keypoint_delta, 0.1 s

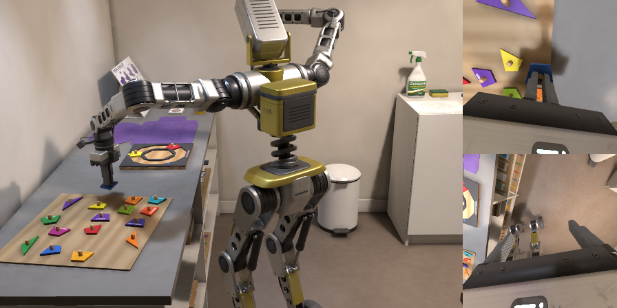R 129 439 2254, 0 100 0, 83 0 56, 110. L -452 717 1694, 0 100 0, 38 0 92, 11. Base. Camera 794, -1 35 94, 100 3 0

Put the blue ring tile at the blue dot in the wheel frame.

R500500500 L526500555501500489504500511 B500500500
